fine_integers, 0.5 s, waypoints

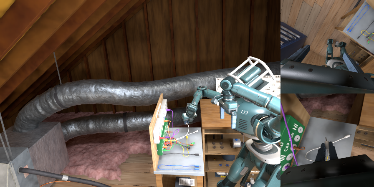R 353 -395 144, 8 -57 -82, -99 -13 -1, 13. L 331 250 448, 0 0 -100, 0 -100 0, 110. Base. Camera 886 1316 1038, -10 -94 -32, -98 14 -11
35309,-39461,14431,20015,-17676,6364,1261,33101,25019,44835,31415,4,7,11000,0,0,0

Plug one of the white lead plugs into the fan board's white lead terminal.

41776,-35899,15931,23595,-13971,7396,0,33105,25032,44824,31410,5,4,11000,17,-5,1
